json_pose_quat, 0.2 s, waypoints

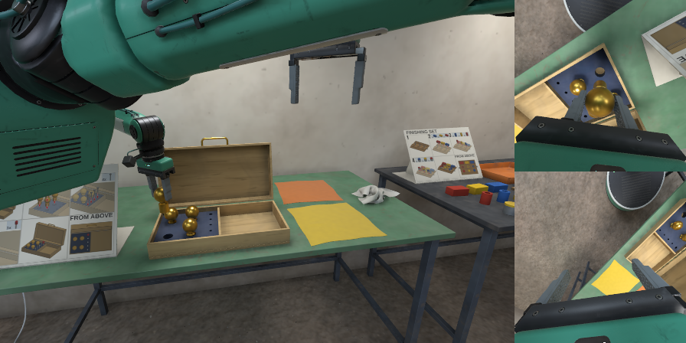R 406 -434 477, 0 0 -100, 0 100 0, 110. L 382 57 187, 8 1 -100, -1 100 1, 48. Base. Camera -116 -583 494, 82 48 -30, 50 -87 -2
{"right": {"position": [0.406, -0.434, 0.477], "rotation": [0.001, 0.000, -1.000, -0.001], "gripper": 0.110}, "left": {"position": [0.382, 0.057, 0.187], "rotation": [0.041, -0.005, 0.999, 0.003], "gripper": 0.048}, "base": [0.000, 0.000, 0.000]}

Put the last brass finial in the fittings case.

{"right": {"position": [0.406, -0.435, 0.477]}, "left": {"position": [0.381, 0.055, 0.144], "gripper": 0.042}}
